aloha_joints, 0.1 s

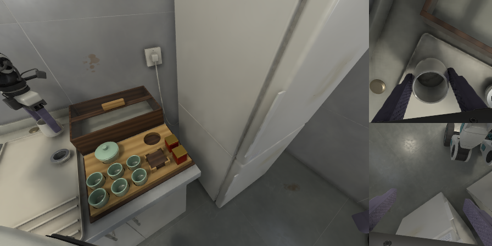R joints 6 109 19 135 121 -93 48, 270 -319 1000, 0 0 -100, 0 100 0, 128. L joints 70 74 -62 55 -100 93 -30, 424 661 854, 0 1 -100, -16 -99 -1, 65. Torso joints 300. Base. Camera 150 20 1273, 70 17 -69, 23 -97 0
[1.223, 1.287, -1.090, 0.952, -1.739, 1.630, -0.527, 0.51, 0.103, 1.910, 0.328, 2.360, 2.114, -1.617, 0.843, 1.00, 0.300, 0.000, 0.000, 0.000]

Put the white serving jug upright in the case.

[1.308, 1.294, -1.065, 1.013, -1.774, 1.742, -0.482, 0.43, 0.105, 1.908, 0.326, 2.361, 2.113, -1.618, 0.843, 1.00, 0.300, 0.000, 0.000, 0.000]
